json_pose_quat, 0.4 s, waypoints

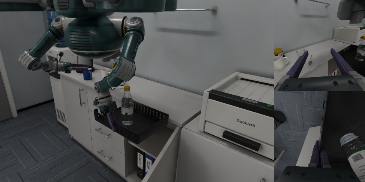R -106 -130 794, -12 -32 -94, 90 -43 4, 3. L 199 196 1010, 50 -86 -11, -86 -51 2, 80. Camera -889 -497 1357, 88 28 -38, 30 -95 0
{"right": {"position": [-0.106, -0.130, 0.794], "rotation": [0.107, 0.835, 0.523, -0.137], "gripper": 0.003}, "left": {"position": [0.199, 0.196, 1.010], "rotation": [0.337, 0.649, -0.364, 0.577], "gripper": 0.080}}

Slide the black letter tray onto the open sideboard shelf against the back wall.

{"right": {"position": [-0.105, -0.131, 0.794], "rotation": [0.119, 0.836, 0.520, -0.129], "gripper": 0.000}, "left": {"position": [0.199, 0.196, 1.011]}}
